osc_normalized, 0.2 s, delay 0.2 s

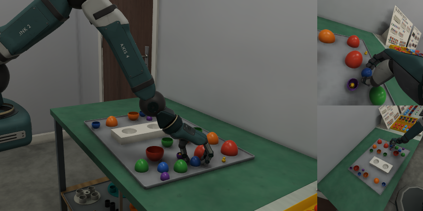R 541 -343 24, 24 8 -97, 58 -81 8, 34, tips 15 22 124, 24 70 125, 7 72 125. Base. Camera -111 -878 440, 65 71 -28, 75 -67 3

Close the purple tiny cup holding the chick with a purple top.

[0.000, 0.000, 0.034, 0.000, 0.000, 0.000, 0.18, 0.000, 0.000, 0.000, 0.000, 0.000, 0.000, 0.000, 0.000, 0.000, 0.000, 0.000, 0.000]
